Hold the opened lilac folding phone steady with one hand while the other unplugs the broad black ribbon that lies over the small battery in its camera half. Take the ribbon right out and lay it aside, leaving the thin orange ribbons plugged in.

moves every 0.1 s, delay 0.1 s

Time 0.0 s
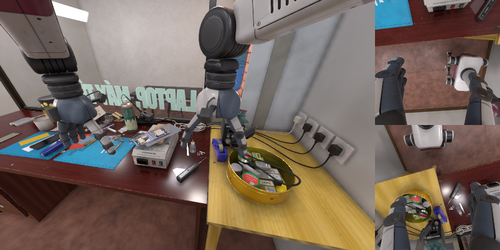C529 R520552315500600500406500534126t500425645i523574647m500574647r477574647e566477252 L432560324500600500594500466126t500576645i523426647m500426647r477426647e476469266

hold
Rt500507503i500496502m500496502r500496502
Rt500532510i500481507m500481507r500481507
Rt500566508i500458510m500458510r500458510 L500500500
Rt500593493i500446508m500446508r500446508
Rt500593476i500450502m500450502r500450502
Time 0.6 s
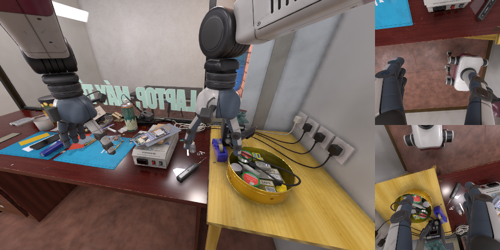C529 R520552315500600500406500534093t500447653i523558653m500558653r477558653e566477252 L432560324500600500594500466126t500576645i523426647m500426647r477426647e476469266

Ri500468499m500468499r500468499
hold
Rt500523485
Rt500517488m500483499
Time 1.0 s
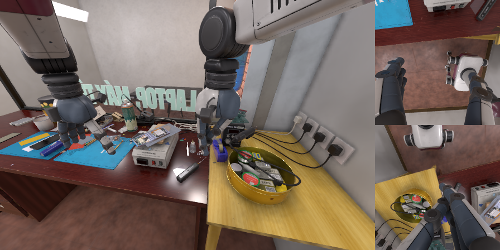C529 R520552315500600500406500534000t500520644i523511656m500530658r477511656e566477252 L432560324500600500594500466126t500576645i523426647m500426647r477426647e476469266

Rt500518486m500479498 Li500498499r500498499
Rt500515487m500479498 Li500490495r500490495
Rt500517484 Li500486493r500486493
Rt500517484m500481498 Li500480489r500480489
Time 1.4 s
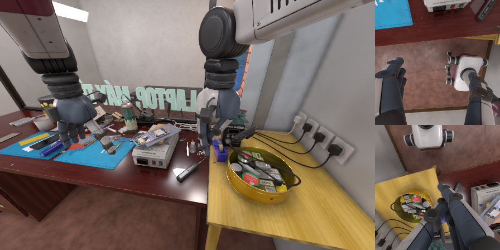C529 R520552315500600500406500534000t500520644i523509655m500531658r477509655e566477252 L432560324500600500594500466126t500576645i523424646m500426647r477424646e476469266

Rt500518483 Li500484491r500484491
Rt500518483m500483499 Li500487491r500487491
Rt500516484m500486499 Li500491492r500491492
Rt500514485m500483499
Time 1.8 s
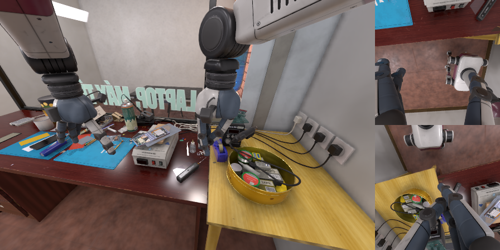C529 R520552315500600500406500534000t500520642i523509655m500531658r477509655e566477252 L432560324500600500594500466126t500576645i523403634m500426647r477403634e476469266

Rt500512487 Lt500499500m500501500
R499500502501500501500t500513486m500483499 L501500503501501499500t500491500m500509500
R498499505503499502500t500514485m500485499 L502499507502502499500t500488500m500512500
R495498511507498505500t500514485m500493500 L504497514504504497500t500489500m500511500
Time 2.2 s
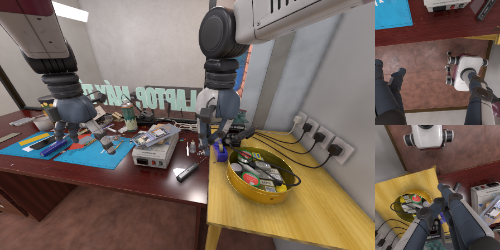C529 R520552315500600501406499534000t500517642i523509655m500529658r477509655e566477252 L432560324500600501594500465126t500574645i523398629m500428647r477398629e475468266

R492497518510497507500m500487499 L507496522506506496500t500491499m500511499e491498505
R488497525514496510500t500515485m500493500 L509495529507508495500t500492500m500511500e488498508
R484496532517496512500t500518482m500487499 L510494535508509494500t500493500m500511500e483498510
R481496538518495513500t500515486m500493500 L512494539509510493500t500494500m500512500e479498511
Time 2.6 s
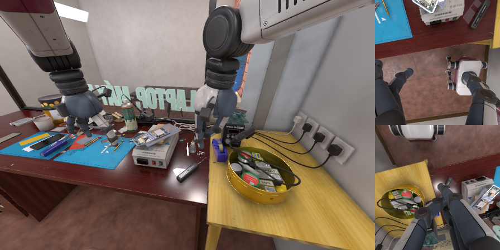C529 R517551323490599514405486529000t500516641i523509655m500529658r477509655e568477252 L435558333506600507591498458100t500561645i523398629m500444647r477398629e472468268

R478495542519495514500 L512493540510510493500t500493499m500512496e485502515
R476496545519495514500t500515487 L512493541510510493500t500493499m500512492e493506520
R475496546520495514500 L512493541510510493500t500492500m500513486e495508522
R473496547520494514500t500518485m500488499 L512494541510510493500t500492499m500512487e493508522
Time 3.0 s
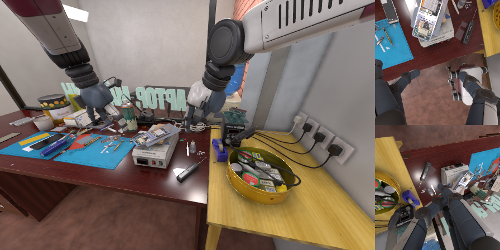C529 R507549339470588536409463516000t500516641i523509655m500529658r477509655e571481256 L440555349517597518583496445077t500554645i523398629m500459643r477398629e466469275

R471497546520494515500t500515487m500493500 L512494540510510492500t500491496m500511491e491508522
R470498546520495514500t500518485m500488499 L512494539510510493500t500490492m500510496e485507520
R469499545519495514500t500514488m500493499 L511494538510509493500t500490490m500506499e480506518
R468499542518495513500t500515488m500493499 L509495535509509493500t500487487m500505500
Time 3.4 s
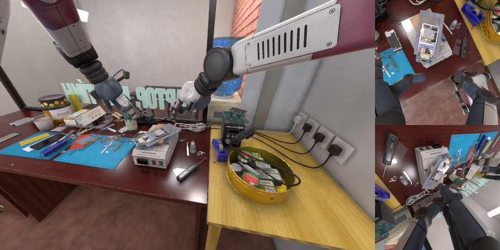C529 R495547359451568555417444497000t500517641i523509655m500529658r477509655e571490266 L445553366530591527574496432053t500544642i523398629m500473631r477398629e462472284

R470500539517496512500t500515488m500488498 L509496531508508494500t500489490m500503500
R473500533514497511500m500492498 L508496526507507495500t500491494
R477500528512497509500t500516488m500492498 L507496522506506496500t500494498
R482501521509498506500t500515489m500494498 L504497516504504497500t500495500m500501500
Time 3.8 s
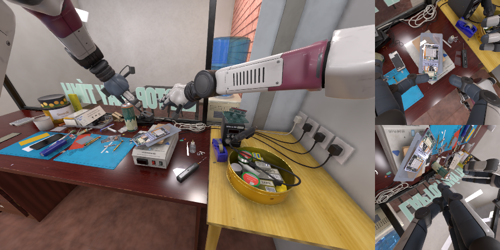C529 R483546375438545564429434478000t500517641i523509655m500529658r477509655e567504276 L449550379541585533565499424035t500530629i523398629m500477630r477398629e454475290

R487502514506499504500t500511491m500488498 L503498511503502497500t500495500
R493500507504499503500t500511490m500483498 L502499505502501498500t500494499i500500501m500504498r500500501
R497500502t500510491m500486499 L501499502t500497500m500500501
Rt500509492m500483498 Lt500499499i500501501m500504499r500501501
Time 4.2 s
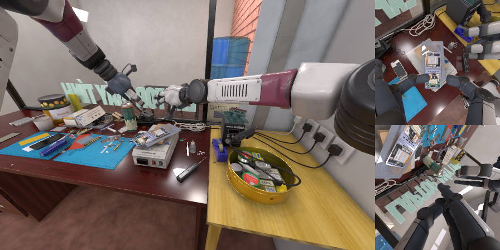C529 R477547381434535566434431470000t500522638i523509655m500530657r477509655e565514281 L451549385545582535561500421028t500525629i523397629m500479630r477397629e450477293

Rt500510490m500487499 Lt500500501i500501501m500498501r500501501
Rt500509491m500483498
Rt500510490m500487500 Li500499499r500499499
R500500500t500510490m500483499
R500501500t500509491m500487500 L500502500
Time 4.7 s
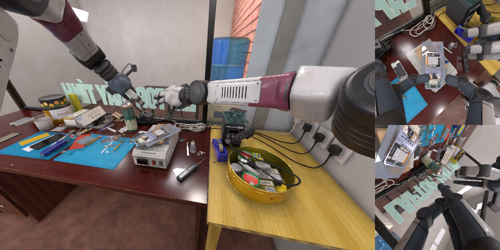C529 R477547382434534566434431469000t500521638i523509655m500530657r477509655e565515282 L451549385545582535561500421027t500523629i523398629m500479630r477398629e450477294

R500506501t500510490e500503502 L500507501e495503501
R501514502499500500500t500510491m500487499e501507504 L501514502499500501500e490507501
R501522503t500511490e502511507 L501521503e487513502
R501527503499500501500t500510491m500487498e503512508 L501527503499500500500e487516503
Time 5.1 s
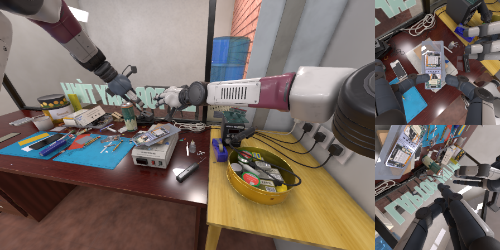C529 R476548381433535566434431470000t500520638i523509655m500531658r477509655e565515282 L450551384545582535561500421028t500523629i523397629m500478631r477397629e448476293

R500532502t500512490m500487498e503513509 L501532501499500500500e494519506
R500529501t500510492e501510508 L500529501499500500500e513520510
R500525501499500500500t500511491m500486498e501508508 L500526500e532523515
R501521501t500510492m500485498e500506507 L501523501499500500500e543526517
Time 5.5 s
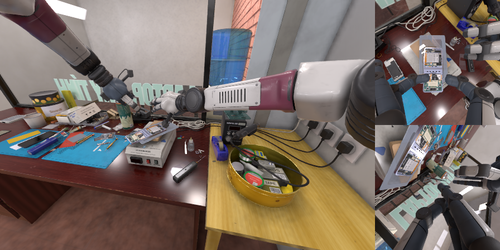C529 R474551374433535566435430471000t500521638i523509655m500530657r477509655e563510277 L448554377545583533561499421028t500523629i523397629m500478631r477397629e444474288

R501522500t500511490m500488499e499506507 L500522500e546530519
R500521500m500484498e498505506 L500521501e544533520
R499522500t500509492m500488500e497506506 L500522500e543536522
R499521500t500510491m500484499e496506505 L500521500e539537522
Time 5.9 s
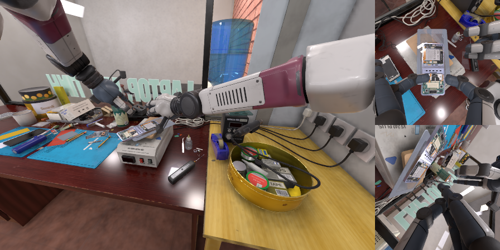C529 R471550365433535565435430471000t500522638i523509655m500530657r477509655e559502271 L444553368544583533562498421028t500523629i523397629m500478631r477397629e458476286

R500520499t500509491m500487500e496506504 L500519500e535537522
R500517499t500511490e496505502 L500517499501500500500e530535519
R499516498501500500500t500510491m500486499e495505501 L500517498e529538521
R499516498t500511490e497507502 L499516498501500499500e527539522
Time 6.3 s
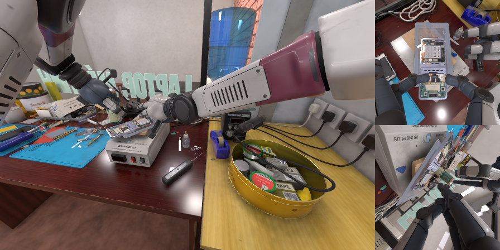C529 R467548355433535566435430471000t500521638i523509655m500532658r477509655e554494263 L441551359544583533562499421028t500523629i523397629m500478631r477397629e470480286

R499511498502500499500t500511491m500486498e505509504 L499511499501501499500e521534519
R499503497t500509493m500486498e510509504 L499504498e514524512
R499497497t500510492e508505502 L499498497501500499500e506510504
Rt500509493m500485498e504502501
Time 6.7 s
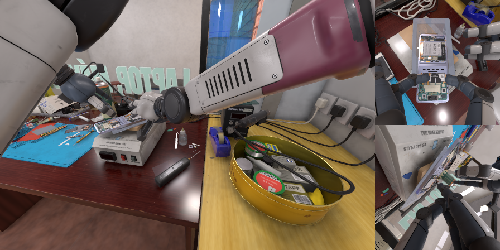C529 R464542346434534566434431470000t500522638i523509655m500531657r477509655e553488256 L438545350545582534561500421028t500523629i523397629m500478631r477397629e476484285

Rt500510492m500487498
R500503500500500500500t500509492m500484498
Rt500510491m500487499
R500502500m500483498
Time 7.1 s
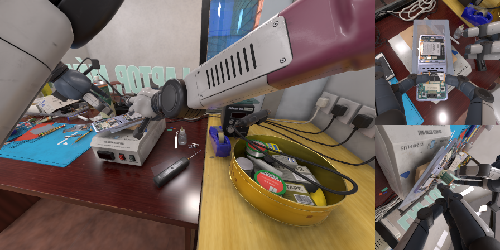C529 R463540345434534567434431470000t500523637i523509655m500531657r477509655e553487256 L437543349546582535561500421028t500523629i523397629m500478631r477397629e476483284

Rt500509491m500487500e504503503
Rt500511489m500483499e510506505
Rt500508492m500486499e510508507
Rt500509491e512509507
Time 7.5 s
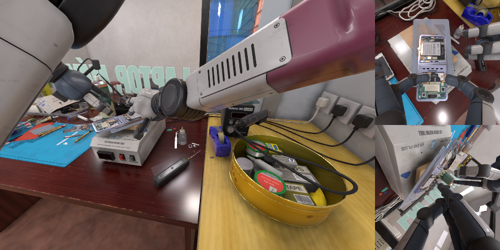C529 R463541345434534567434431470000t500523637i523509655m500532657r477509655e555488257 L437543349546582535561500421028t500523629i523397629m500478631r477397629e476484285

Rt500509492e511509507
Rt500508493m500485498e512510507
Rt500510492e510511508
Rt500509493m500485497e511512508
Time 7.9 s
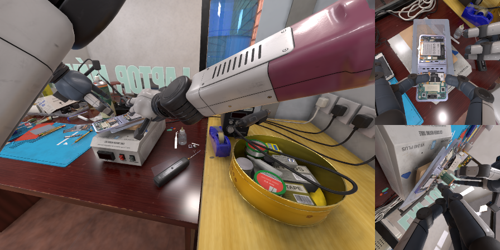C529 R463541346434534566434431470000t500522637i523509655m500531657r477509655e559492260 L438544349546582535561500421028t500523629i523397629m500478631r477397629e476484285

Rt500510492m500487498e513516510
Rt500508493m500483497e514517510
Rm500488499e515521511
Rm500488500e517527513
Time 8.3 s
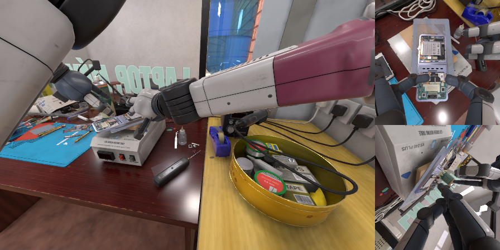C529 R463541345434534567434431470000t500523637i523509655m500531656r477509655e564497263 L437544349546582535561500421028t500523629i523397629m500478631r477397629e476484285

Rt500508493m500488500e517533515
R498503502t500509492e511532514 L500503500
R495504507t500507493m500484499e500520509 L500506501e503506504
R489505510500500500500m500486499e488509506 L498507499501501500500e503507507
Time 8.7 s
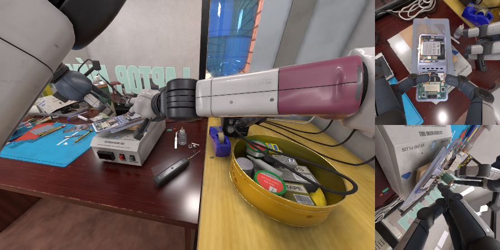C529 R463541346434535566434431470000t500523637i523509655m500532657r477509655e570509268 L437544349546582535561500421028t500523629i523397629m500478631r477397629e476484285

R484507513t500509492m500485498e479505505 L497510498501501499500e502510510
R483512517499500500500e474506505 L497514500e500511510
R483514518t500508494e474507505 L498517501501501499500
R485511515499501500500m500487498e476507504 L499513500
